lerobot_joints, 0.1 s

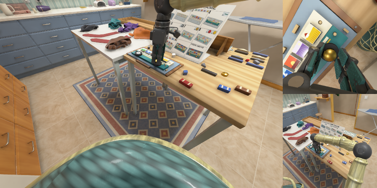R joints 133 14 70 99 -49 -79 -13, 606 137 876, 0 0 -100, -100 6 0, 37. Torso joints 286. Base. Camera 110 30 1135, 62 25 -74, 38 -92 0
{"j1.pos": 132.5, "j2.pos": 13.6, "j3.pos": 70.1, "j4.pos": 98.8, "j5.pos": -49.2, "j6.pos": -78.8, "j7.pos": -13.1, "grip.pos": 33, "t1.pos": 286.0, "forward.pos": 0.0, "left.pos": 0.0, "turn_left.pos": 0.0}

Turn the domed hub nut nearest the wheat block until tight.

{"j1.pos": 128.0, "j2.pos": 15.1, "j3.pos": 75.5, "j4.pos": 98.9, "j5.pos": -53.5, "j6.pos": -82.3, "j7.pos": -39.1, "grip.pos": 33, "t1.pos": 286.3, "forward.pos": 0.1, "left.pos": 0.0, "turn_left.pos": 0.0}
